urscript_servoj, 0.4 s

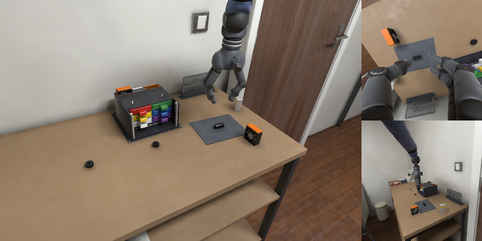R joints 117 39 -126 106 -67 14 87, 763 -263 975, 1 1 -100, 39 92 1, 46, tips 0 -35 177, 15 33 178, -15 33 178. Torso joints 691. Base. Camera 187 274 1388, 70 -44 -56, -51 -86 4
servoj([2.0395, 0.6829, -2.1926, 1.8479, -1.1634, 0.2483, 1.5130])
rq_move(179)
set_thumb([0.000, -0.035, 0.177])
set_index([0.015, 0.033, 0.178])
set_middle([-0.015, 0.033, 0.178])
set_torso([0.691])
set_base([0.000, 0.000, 0.0000])

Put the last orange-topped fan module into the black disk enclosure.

servoj([2.0168, 0.8473, -2.2081, 1.9847, -1.1834, 0.1435, 1.2047])
set_middle([-0.015, 0.034, 0.178])
set_base([0.000, 0.000, -0.0001])
